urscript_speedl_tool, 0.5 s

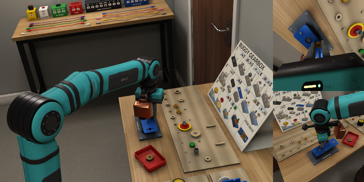R -24 863 1193, 0 100 0, 96 0 -27, 20. Camera 928, -5 53 85, 99 10 0

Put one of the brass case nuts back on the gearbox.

speedl(in_tool([0.000, 0.000, 0.000, -0.01, -0.01, -0.17]), a=5)
rq_move(255)
